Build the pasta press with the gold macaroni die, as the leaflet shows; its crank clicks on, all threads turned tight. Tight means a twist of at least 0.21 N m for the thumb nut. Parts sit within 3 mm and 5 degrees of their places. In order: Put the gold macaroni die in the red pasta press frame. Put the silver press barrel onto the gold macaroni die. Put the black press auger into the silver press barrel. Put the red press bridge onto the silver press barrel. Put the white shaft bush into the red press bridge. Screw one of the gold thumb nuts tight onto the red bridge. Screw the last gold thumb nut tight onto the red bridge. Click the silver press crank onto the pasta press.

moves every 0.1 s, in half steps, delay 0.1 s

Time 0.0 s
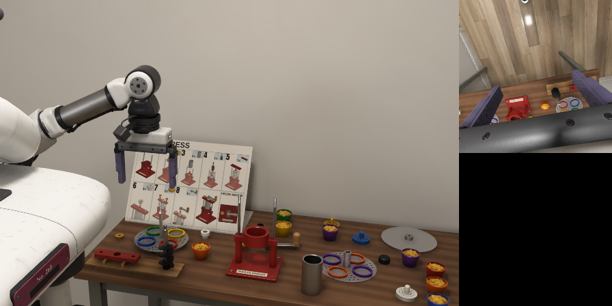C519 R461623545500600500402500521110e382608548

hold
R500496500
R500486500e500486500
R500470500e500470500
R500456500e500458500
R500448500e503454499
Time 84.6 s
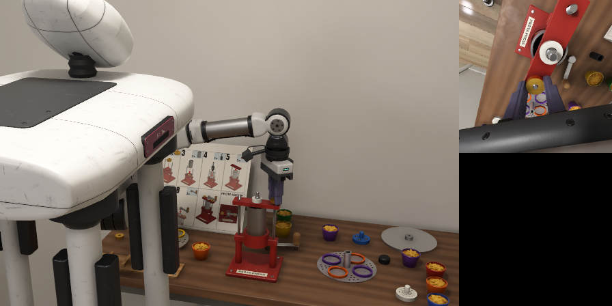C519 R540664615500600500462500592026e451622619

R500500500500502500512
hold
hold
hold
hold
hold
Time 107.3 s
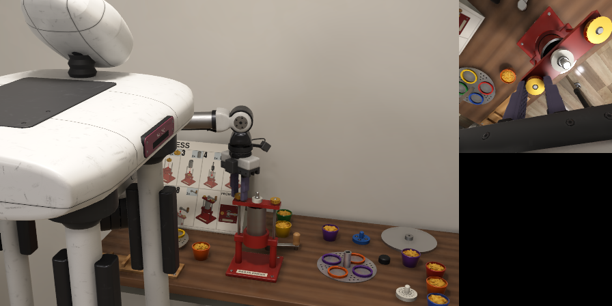C519 R515664621499600500563500422026e425612617

R504500502499618497500
R504500502498618499500
R504500502498618499500
R504500502498618499500
R504498502498618499500
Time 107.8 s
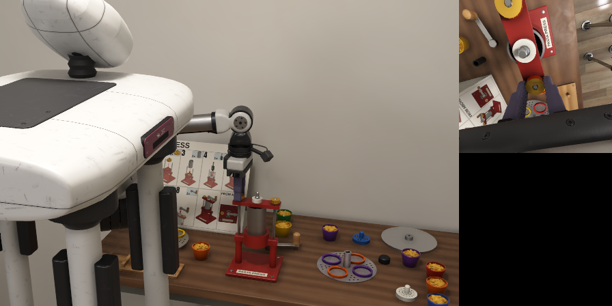C519 R514664622499600500463500407026e426618618

R504498500498616499500
R503498499498616499500e498494499
R503498499498618499500
R503498499500618500500
R503498499500616500500
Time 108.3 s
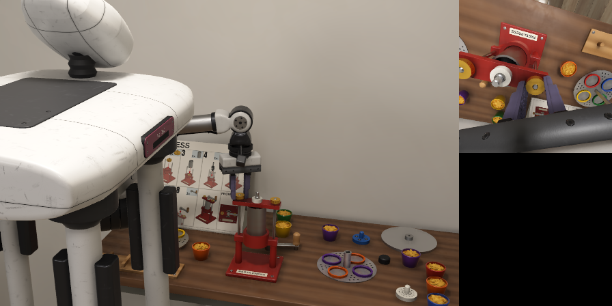C519 R515664622500600500401500486026e426619618

R503498499500616500500
R503498499500618500500
R500498500500618500500
R500498500500616500500
R500498500500608500500
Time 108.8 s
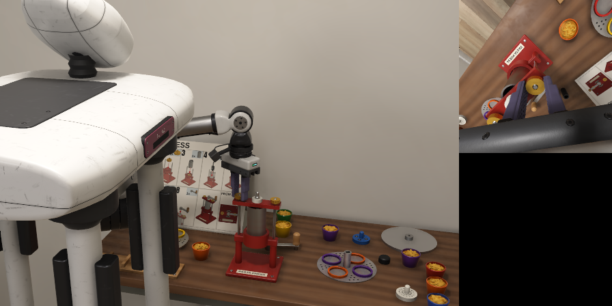C519 R515664622500600500439500579026e426622618

R500498500500570500500
R500498500500528500500
hold
hold
R500498500500494500510
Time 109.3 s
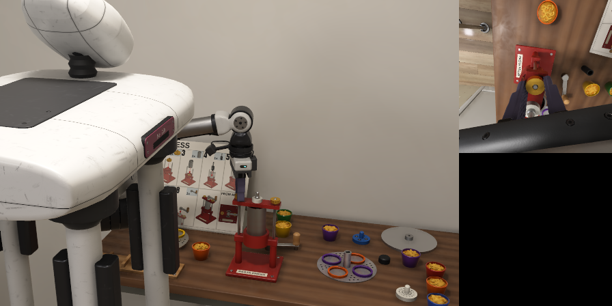C519 R515665622500600500487500599026e427624619

R500498500500480500500
R500498500500442500500e495478498
R500498500500404500500e490450493
R500500500500382500500
R500500500500378500500
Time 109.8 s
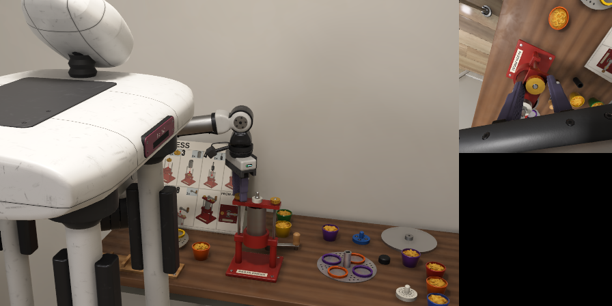C519 R515664622500600500450500587036e426619618

R500500500498378499500
R499500502498378499500
R500500500500378500500
R500500500500380500500
R500500500500380500500
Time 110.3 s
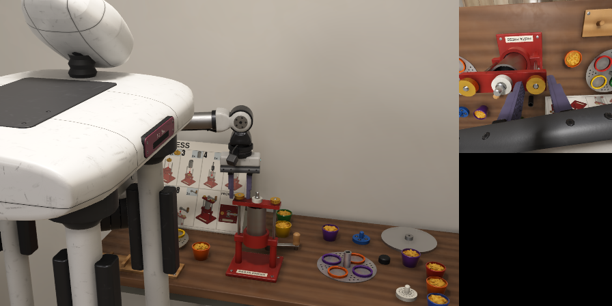C519 R515664622500600500400500494036e425612617

R500500500500378500500
R500500500500378500500e499490497
R500500500500378500500
R500500500500378500500
R500500500500378500500
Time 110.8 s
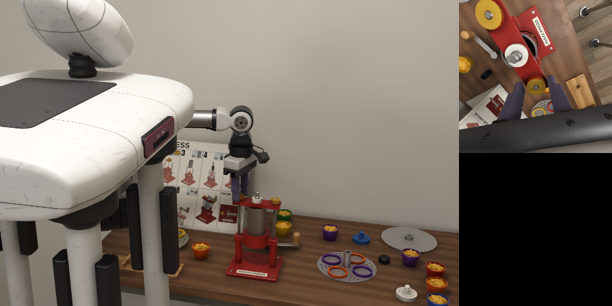C519 R515664622500600500460500408036e425607616

R501500498500378500500
R500500500500378500500
R500500500500380500500e501482494
R500500500500380500500e499492497
R500500500500378500500e498510504
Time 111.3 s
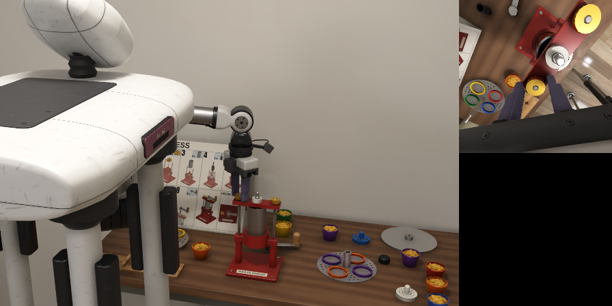C519 R515664622500600500564500423036e425600613

R500500500500378500500e499504502
R500500500500378500500e500502500
R500500500500378500500e500502500
R500500500500378500500
R500500500500378500500e499504502
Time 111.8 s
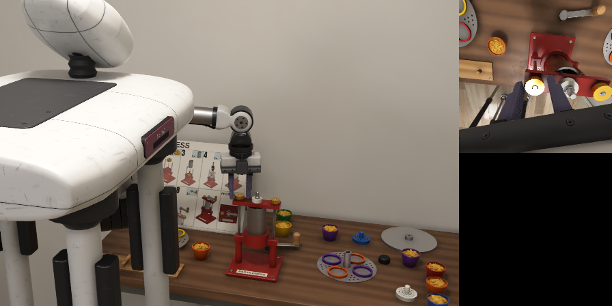C519 R515664622500600500598500522036e425601614

R500498500499380502500e501506503
R500500500499386502463
R500500500500416500500
R500500500500458500500
R500500500500526500500
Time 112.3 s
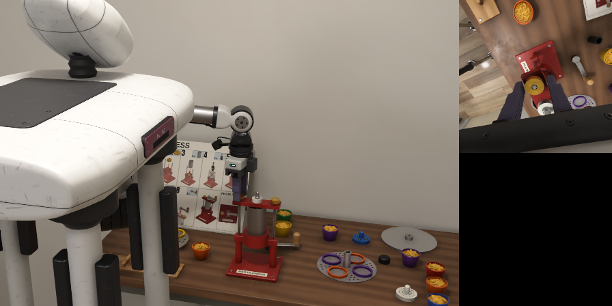C519 R515664622500600500535500594036e425598613

R500500500500582500500
R499500502501610498500
R501500503501616498500e497538512
R501500503500618500500
R501500503501616498500
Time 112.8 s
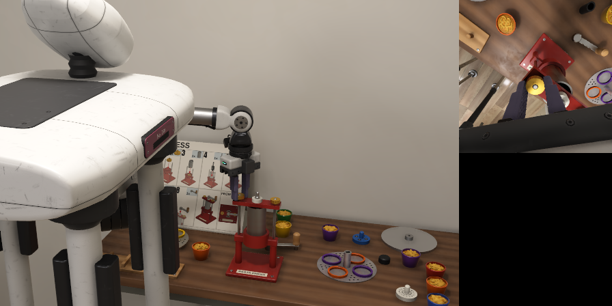C519 R515664621500600500584500554026e425603614

R501500503501616498500
R501500503501616498500
R501500503501616498500
R503500503501616498500
R503500503501616498500
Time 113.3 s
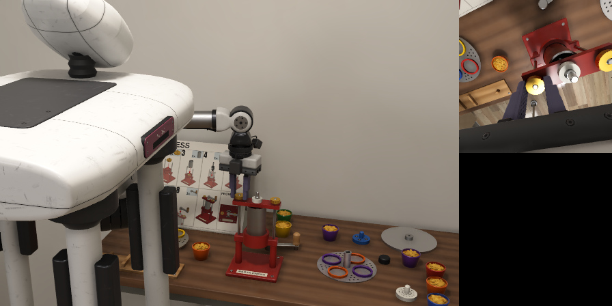C519 R515664621500600500589500454026e425610616

R503500503501616498500e502528505
R504498502499618497500
R504498502498618499500
R504498502498616499500
R504498502499616497500
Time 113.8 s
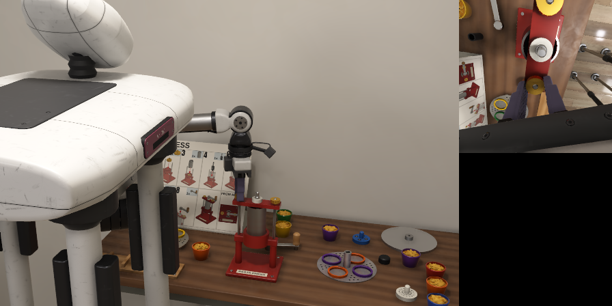C519 R515664622499600500504500400026e425616617

R504498502499616497500
R504498502498616499500
R502498501500616500500
R502498501500616500500e498492499
R502498501500616500500e501484498
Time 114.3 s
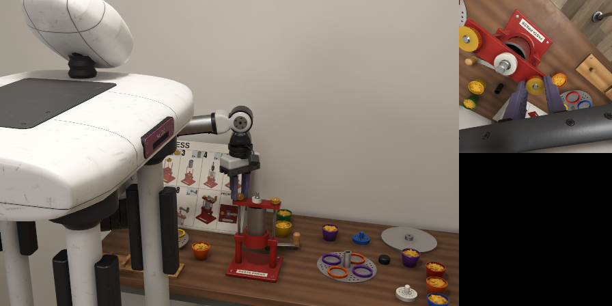C519 R515664622500600500415500447026e426620618

R503498499500616500500
R503498499500616500500
R502498501500616500500
R502498501500616500500
R502498501500616500500
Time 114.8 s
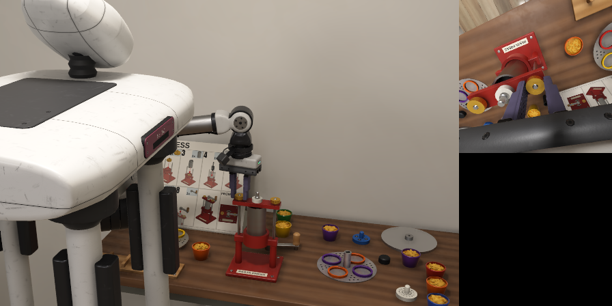C519 R515665622500600500412500547026e426620618

R502498501500616500500
R502498501500608500510
R502498501500564500500
R502498501500510500500
R500498500500450500500
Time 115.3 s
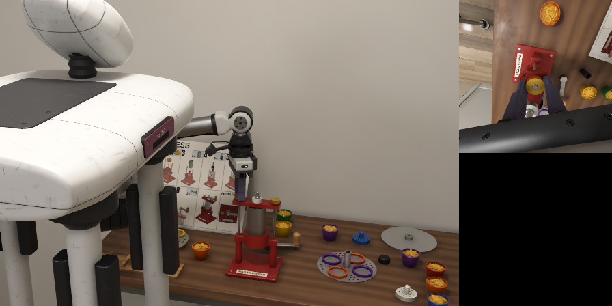C519 R515665622500600500482500598026e426623618

R500498500500408500500e493460495
R500500500500388500500
R500498500500384500500
R500500500498384499500
R499500502498384499500
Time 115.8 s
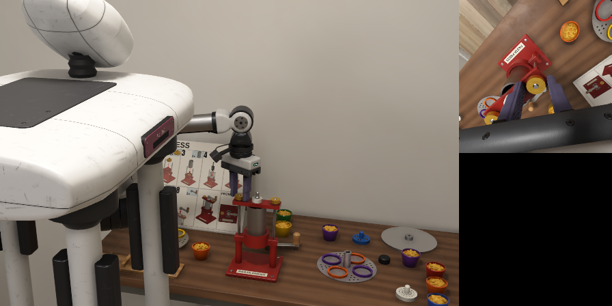C519 R515664622500600501420500560036e426616618

R499500502500384500500
R500500500500390500463
R501500498500420500500
R500500500500460500500
R500500500500526500500
